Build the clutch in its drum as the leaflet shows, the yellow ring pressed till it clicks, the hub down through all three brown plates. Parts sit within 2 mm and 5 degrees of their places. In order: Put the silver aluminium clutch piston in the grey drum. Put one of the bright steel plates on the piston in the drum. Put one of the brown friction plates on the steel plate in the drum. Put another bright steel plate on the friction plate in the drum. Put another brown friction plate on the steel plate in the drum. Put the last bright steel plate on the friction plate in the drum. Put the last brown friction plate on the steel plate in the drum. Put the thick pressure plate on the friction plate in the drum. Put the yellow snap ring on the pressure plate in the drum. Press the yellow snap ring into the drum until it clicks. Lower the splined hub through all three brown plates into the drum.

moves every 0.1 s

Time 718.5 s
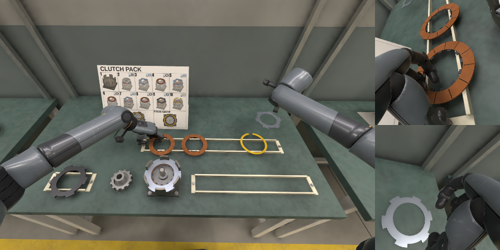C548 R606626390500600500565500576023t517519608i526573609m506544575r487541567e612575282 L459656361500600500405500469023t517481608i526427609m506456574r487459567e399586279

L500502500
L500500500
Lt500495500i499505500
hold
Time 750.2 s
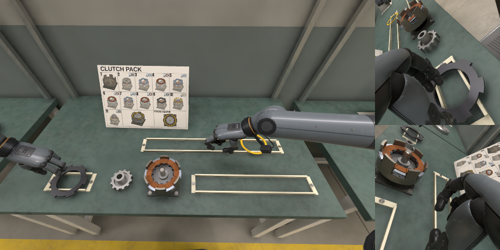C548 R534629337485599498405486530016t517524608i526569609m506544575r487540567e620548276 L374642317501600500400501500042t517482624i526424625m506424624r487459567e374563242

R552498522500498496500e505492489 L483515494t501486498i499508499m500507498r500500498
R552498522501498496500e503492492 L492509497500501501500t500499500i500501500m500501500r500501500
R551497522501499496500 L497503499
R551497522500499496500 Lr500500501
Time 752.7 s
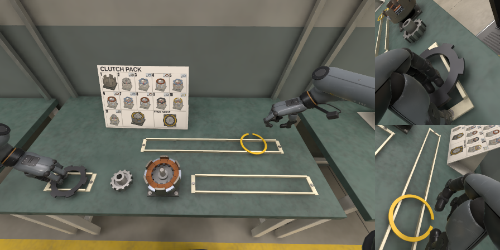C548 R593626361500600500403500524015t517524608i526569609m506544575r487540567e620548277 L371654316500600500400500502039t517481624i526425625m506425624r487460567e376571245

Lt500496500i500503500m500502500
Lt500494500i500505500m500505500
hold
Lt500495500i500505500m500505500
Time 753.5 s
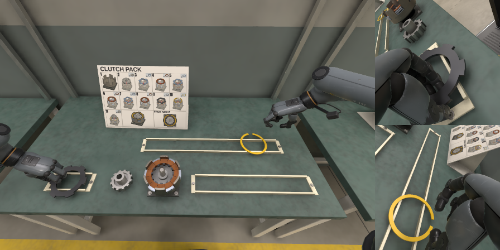C548 R593626361500600500403500524015t517524608i526569609m506544575r487540567e620548277 L371654316500600500400500502023t517472624i525434625m506429625r487460567e376571245

Lt501500500i500501500m500501500
Lt501489497i499507498m500507498r500500499
Lt502478492i499513496m500513496r500500497
Lt503470487i499518494m500515494
Lt503474490i499515495m500512496r500500497
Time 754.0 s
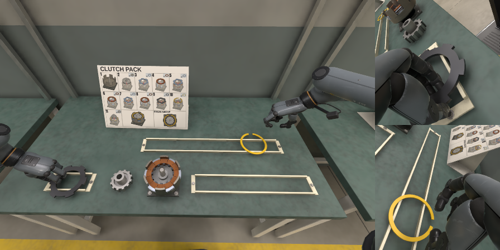C548 R593626361500600500403500524015t517524608i526569609m506544575r487540567e620548277 L371654316500600500400500502019t517469623i525435625m506433624r487460564e376571245

Lt503480493i499513496m500510497r500500497
hold
Lr500500497
Lr500500497
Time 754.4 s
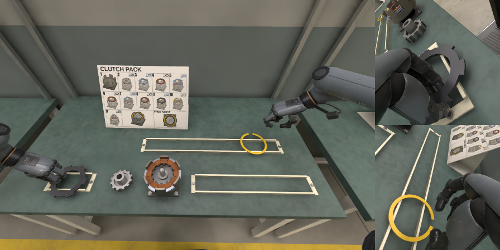C548 R593626361500600500403500524015t517524608i526569609m506544575r487540567e620548277 L371654316500600500400500502019t517469623i525435625m506433624r487460561e376571245

L500499500
L500492500r500499497e498493499
L500484500e496487499
L500478500t502478492i499514496
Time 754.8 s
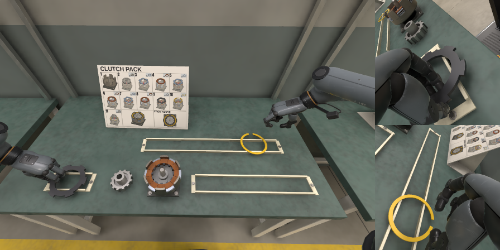C548 R593626361500600500403500524015t517524608i526569609m506544575r487540567e620548276 L371651316500600500400500502019t517469623i525434625m506433625r487459558e375568245

L500478500t503476491i499516495m500513495r500499499
L500485499t503473490i499518494m500515494
L500493499t504472489m500516493r500499499
L500498500
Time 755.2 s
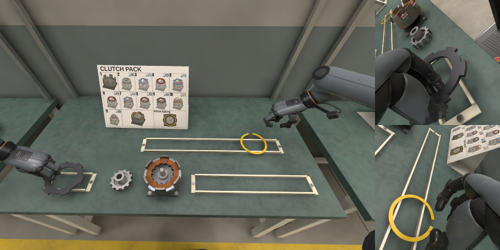C548 R593626361500600500403500524015t517524608i526569609m506544575r487540567e620548277 L371645316500600500400499502018t516468623i525435625m506432625r486458557e374565243

hold
L502498500
L507490500
L512480499
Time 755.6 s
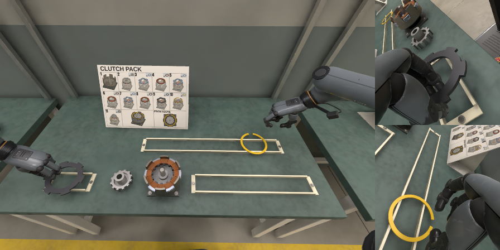C548 R593626361500600500403500524015t517524608i526569609m506544575r487540567e620548276 L373643316500600500400500502018t516468623i525435625m506432625r486457556e374564243

L520469499500499499500
L527463499
L538466500
L547475500
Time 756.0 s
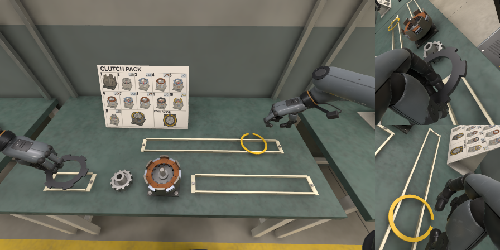C548 R593626361500600500403500524015t517524608i526569609m506544575r487540567e620548277 L384630316499600500400499501018t516469623i525435625m506433625r486457556e373553238

L553486500
L554495501
L555499501e500500504
L556499501e500503507
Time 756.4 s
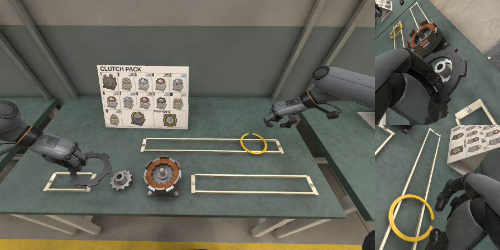C548 R593626361500600500403500524015t517524608i526569609m506544575r487540567e620548277 L407627316499600500400499501018t516469623i525435625m506432625r486457556e373551238

L556499501501499500500
L556499500t506472489
L556498500
L556498500
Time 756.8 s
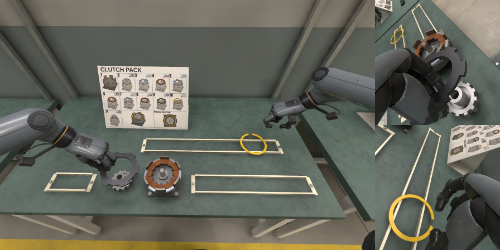C548 R593627361500600500403500524015t517524608i526569609m506544575r487540567e620549277 L431627317498600500400498500018t517469623i525435625m506433625r486457556e373556242

L555499500
L555499501
L551499501
L547499500
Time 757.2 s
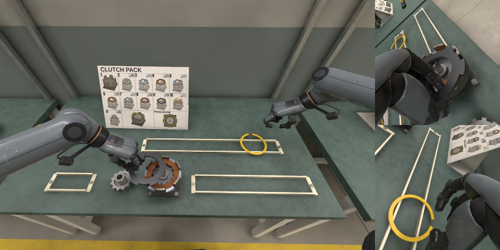C548 R593627361500600500403500524015t517524608i526569609m506544575r487540567e620549277 L454628317498600500400498500018t517469623i525435625m506433625r486457556e376567252

L533504500
L519509500
L507507499
hold
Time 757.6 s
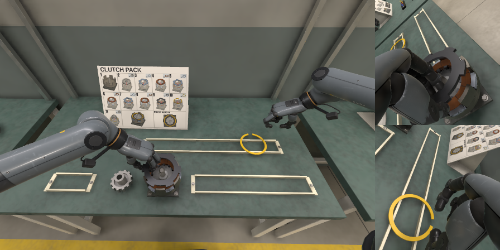C548 R593627361500600500403500524015t517524608i526569609m506544575r487540567e620549276 L464630317498600500400498500018t517469623i525435625m506433625r486457556e379574257

L500499499
hold
hold
L500502501500501500500
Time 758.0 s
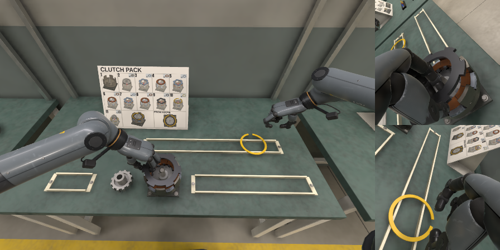C548 R593627361500600500403500524015t517524608i526569609m506544575r487540567e620549277 L464630317498600500400498500018t517469623i525435625m506433625r486457556e379574257

L499506502500503500500
L499508501t503472489i499518493
L500508500
L501508499500500499500
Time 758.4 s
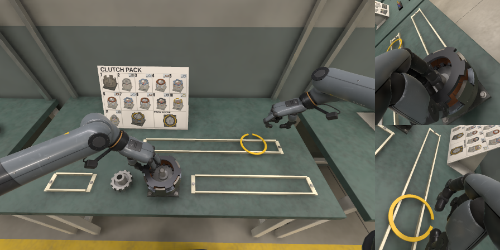C548 R593627361500600500403500524015t517524608i526569609m506544575r487540567e620549276 L464634318498600500400498503018t516469623i525435625m506433625r486457556e380576257

L501507499500500498500
L501506500500500497500
L500505500500500496500e499501499
L499505500500500495500e498500497
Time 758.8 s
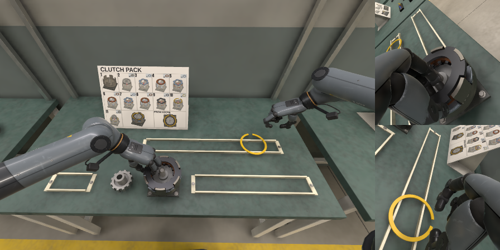C548 R593626361500600500403500524015t517524608i526569609m506544575r487540567e620548277 L465637318501600500400501503018t516469623i525435625m506433625r486457556e380576257

L499504500500500495500
hold
L500501499t503479493i499513496m500511495
Lt501493498i500505499m500504499
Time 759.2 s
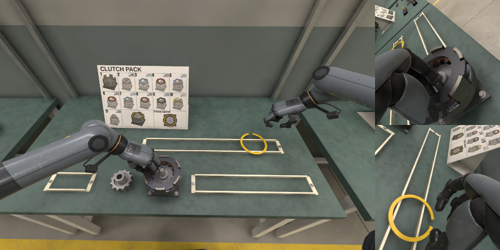C548 R593626361500600500403500524015t517524608i526569609m506544575r487540567e620548276 L464638318505600500400505503018t516469623i525435625m506433625r486457556e380577256

Lt500501500i500499500m500499500
Lt500501500i500499500m500499500
Lt500501500i500498500m500498500
Lt500501500i500498500m500498500
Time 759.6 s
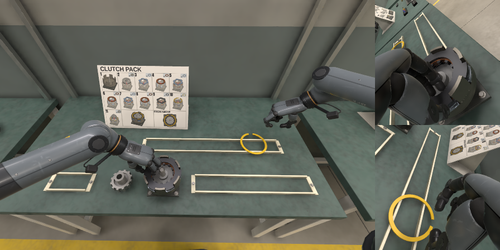C548 R593626361500600500403500524015t517524608i526569609m506544575r487540567e620548277 L464638318506600500400506503022t516471623i525433625m506431625r486457556e380577256

Lt500506500i500495500m500495500r500501503
Lm500497499r500502506
Lt501505500r500503507
Lr500501506
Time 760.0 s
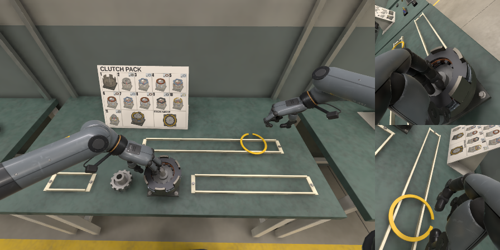C548 R593626361500600500403500524015t517524608i526569609m506544575r487540567e620548277 L464638318506600500400506503032t516477623i526429625m506428624r487460561e380577256

Lm500501500r500500505
hold
hold
R500511500 L500490500t500501500r500500501
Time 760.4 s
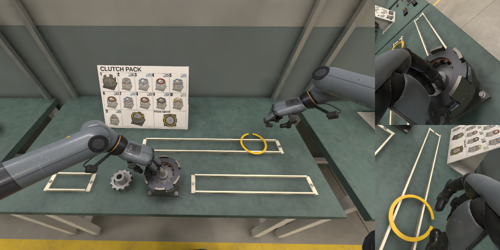C548 R593626361500600500403500524015t517524608i526569609m506544575r487540567e620548277 L464638318506600500400506503032t517477623i526428625m506429624r487460566e380577256

R500525500 L498480500500501500500t500503500i500497499m500497500
R500537500 L487476500500503501500t500509500i501492499m500491500
R500542500 L475478499500505501500t500509500i501491500m500491500
R499537500501500500500 L462485499500507501500
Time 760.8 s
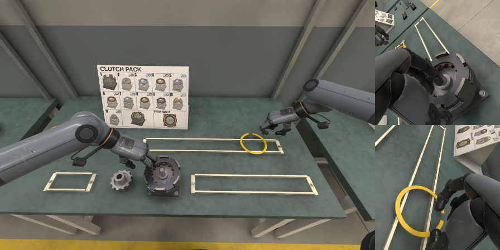C548 R593640361500600499403500524015t517524608i526569609m506544575r487540567e618555280 L459629317505600500400505507045t517484623i526422624m506422624r487460567e377570254

R499527500 L452492499500508501500
R500514500 L448494499500509502500
R500504500 L448494499499510502500
L449494499499510502500
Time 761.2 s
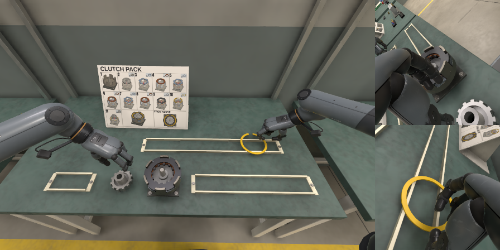C548 R593648362500600500403500524015t517524608i526569609m506544575r487540567e617560281 L438625317503600500402503519051t517487623i527419625m506419624r487460567e375563248

R500500499 L450495499500509502500e497483493
Re500496501 L453495499500508502500
L457495499499508502500
L468497499499506502500
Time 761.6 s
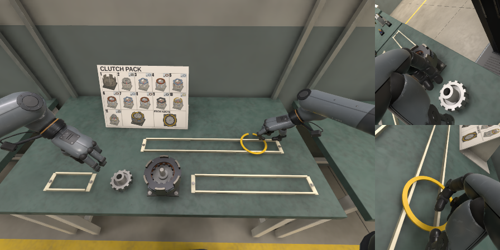C548 R593648361500600500403500524015t517524608i526569609m506544575r487540567e617559281 L418623317501600500405501532051t517487623i527419625m506419624r487460567e373557245

L477498499500504501500
L488499499
L497500500500501501500
hold
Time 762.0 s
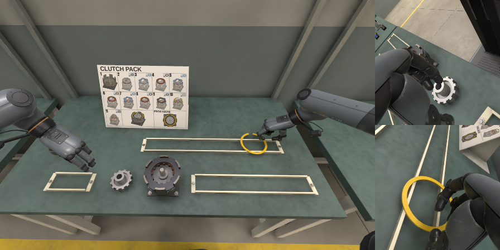C548 R593648361500600500403500524015t517524608i526569609m506544575r487540567e617559281 L412622316500600500406500535051t517487623i527419625m506419624r487460567e373556245

hold
R500507502500499500500
R499513504500497500500
R499517505499497500500
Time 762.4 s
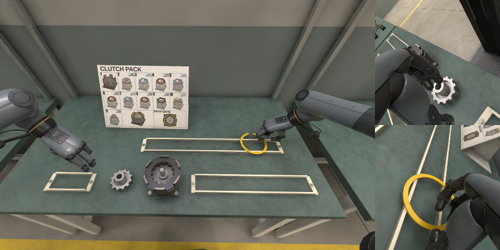C548 R593650362500600500402500522015t517524608i526569609m506544575r487540567e615561283 L412622316500600500407500536051t517487623i527419625m506419624r487460567e373556245

R500517505500497500500
R500514502
R500509500
hold
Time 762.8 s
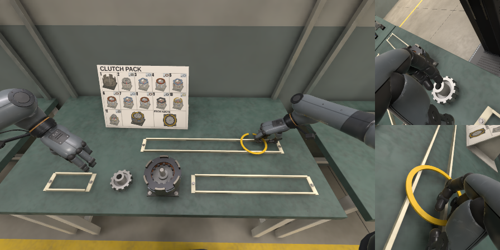C548 R593656363500600500402500520015t517524608i526569609m506544575r487540567e612566286 L412622316500600500407500536051t517487623i527419625m506419624r487460567e373556245

R500502500
hold
R500500500t500502500i500497500
Rt500504500i500495500
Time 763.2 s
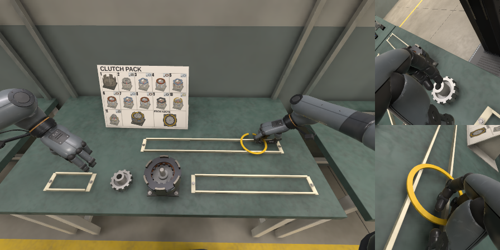C548 R593657363500600500402500520015t517525608i526568609m506544575r487540567e612566286 L412622316500600500407500536051t517487623i527419625m506419624r487460567e373556245

Rt500504500i500495500
Rt500503500i500495500
Rt500502500i500495500
Rt500502500i500495500
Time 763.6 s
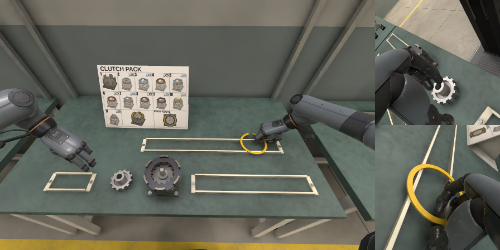C548 R593657363500600500402500520008t517529608i525562609m506544575r487540567e612566286 L412622316500600500407500536051t517487623i527419625m506419624r487460567e373556245

Rt500502500i500494500
Rt500503500i500494500
Rt500503500i500494500
Rt500504500i500494500
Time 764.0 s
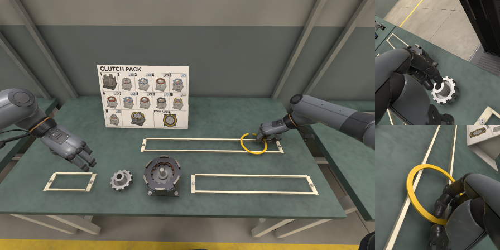C548 R593657363500600500402500520001t518532608i525555610m506544575r487540567e612566286 L412622316500600500407500536051t517487623i527419625m506419624r487460567e373556245

Rt500504500i500500499
Rt500501499i500498498
Rt501504497i500495496m500500498r500500498
Rt501507496i499491495m500500497r500500497
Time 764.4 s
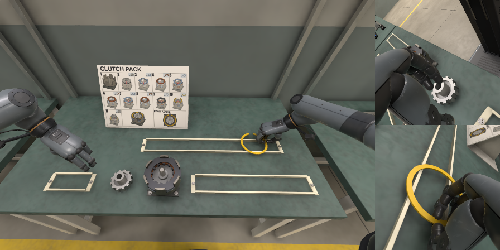C548 R593657363500600500402500520000t517533607i524553608m506544574r487540566e612566286 L412622316500600500407500536051t517487623i527419625m506419624r487460567e373556245

Rt501508496i499491495
Rt501509497i499491496m500500497r500500497
Rm500500497r500500497
Rt502509497m500500497
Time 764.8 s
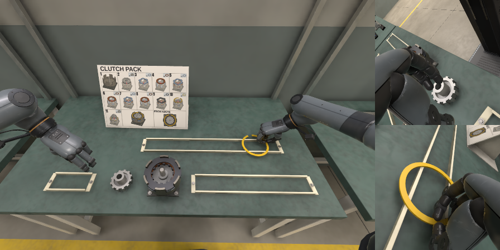C548 R593657363500600500402500520000t516534607i524551609m506544570r487541562e612566286 L412622316500600500407500536051t517487623i527419625m506419624r487460567e373556245

Ri499492495m500500497r500500497
R500499500
R499491500m500500497r500500497
R497481499
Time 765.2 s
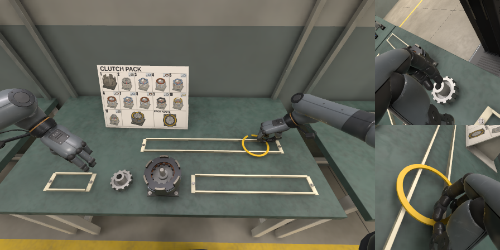C548 R592654363500600500402500520000t516536607i524551609m506544567r487541559e613565285 L412622316500600500407500536051t517487623i527419625m506419624r487460567e373556245

R494474499t503506497i500494496m500500497r500501498
R491471499t503502499i500497498
R488471500m500500501r500501501e505482496
R485474500499500500500e503483498
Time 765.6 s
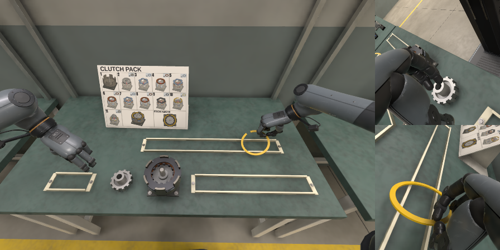C548 R588643363500600500402500520000t517536606i524552610m506544566r487542558e616558283 L412622316500600500407500536051t517487623i527419625m506419624r487460567e373556245

R482476499t502501500i500496497m500500503r500500503e503485497
R480477499
R480477499
R480477499m500500501r500500501
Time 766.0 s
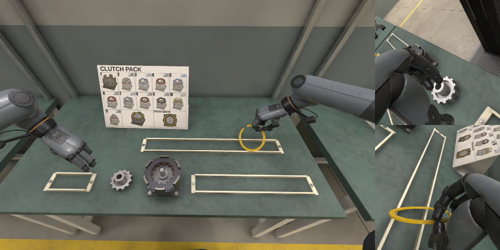C548 R580633363500600500402500520000t518536606i524552610m506544568r487541561e617552281 L412622316500600500407500536051t517487623i527419625m506419624r487460567e373556245

R484475499m500500501
R488473499
R494474499t500502501i500494496
R497478500
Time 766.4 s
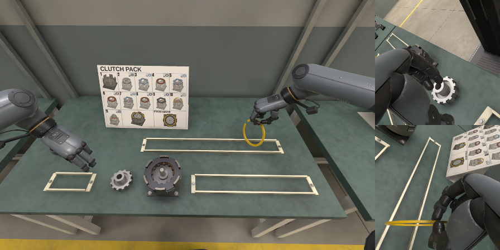C548 R575622363500600500402500520000t518536606i524551610m506544569r487541561e618548280 L412622316500600500407500536051t517487623i527419625m506419624r487460567e373556245

R498486500
Rt500503500i499493495m500500499r500500499
hold
Rt501504499i500492494m500500498
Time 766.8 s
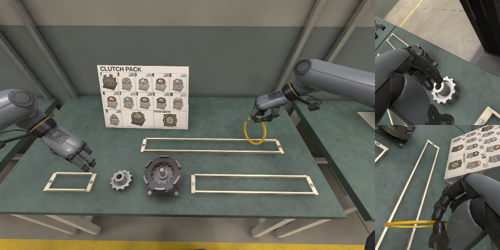C548 R575619363500600500402500520000t517537607i524551610m506544568r487541560e618547279 L412622316500600500407500536051t517487623i527419625m506419624r487460567e373556245

R499499499
R493496496t501505498i499491493m500500498r500500498
R485491493500501500500
R476487490500503500500t501506498i499490492m500501498r500501498
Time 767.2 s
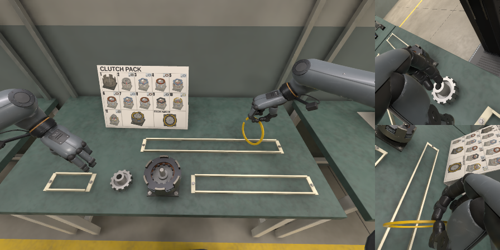C548 R570617361500600500402500521000t517537606i524551610m506544566r487541558e619546278 L412622316500600500407500536051t517487623i527419625m506419624r487460567e373556245

R469484487500504500500e502488494
R461483483500503500500e501487495
R456484480500504500500e501488495
R453488479500504500500i499489491m500500499r500500499
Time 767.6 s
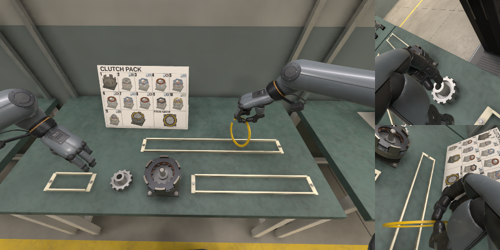C548 R553611354500600500404500527000t517537606i524551610m506545565r487542558e619541276 L412622316500600500407500536051t517487623i527419625m506419624r487460567e373556245

R451492479500504500500
R450495478500504501500
R450496478500504501500
R450496479500503500500
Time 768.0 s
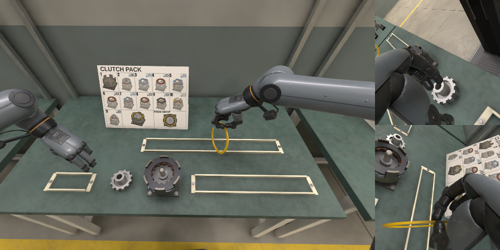C548 R531608345500600500405500532000t517537606i524550610m506545564r486542557e618540278 L412623316500600500407500536051t517487623i527419625m506419624r487460567e373556245

R451496478500503500500e490502517
R450496478500504501500e487502520
R450495479501504501500
R450496478500504500500
